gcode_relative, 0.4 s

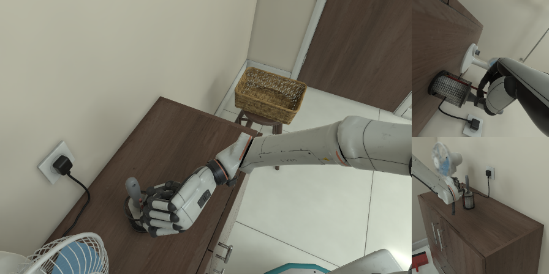R 464 487 131, 43 86 -26, -89 45 0, 0, tips 25 56 155, 26 76 157, 9 63 91, -14 60 82, -31 58 74. Camera 150 459 797, 56 -24 -80, -35 -93 3

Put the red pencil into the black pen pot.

G91 G1 X-1.9 Y-4.0 Z2.6 A0.0 B0.0 C0.0 S0.5
M100 (thumb) -0.1 -4.7 0.2
M100 (index) -0.5 6.5 0.7
M100 (ring) -0.8 -0.1 1.0
